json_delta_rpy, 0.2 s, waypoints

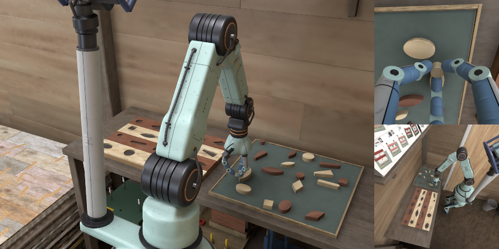R 395 12 74, 0 -1 -100, 52 85 -1, 17, tips 0 -15 147, 15 8 147, -15 9 147. Base. Camera -691 -475 904, 74 47 -48, 52 -85 -3

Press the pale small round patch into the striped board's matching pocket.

{"arm": {"position": {"x": -20.0, "y": 103.6, "z": 0.2}, "rotation": {"roll": 0.3, "pitch": 0.0, "yaw": 2.7}, "grip": 0.02, "thumb": {"thumb_x": 0.0, "thumb_y": 3.4, "thumb_z": -1.5}, "index": {"index_x": -4.4, "index_y": -2.7, "index_z": -1.8}, "middle": {"middle_x": 4.7, "middle_y": -2.3, "middle_z": -1.8}}, "base": {"forward": -0.2, "left": -0.1, "turn_left": 0.0}}
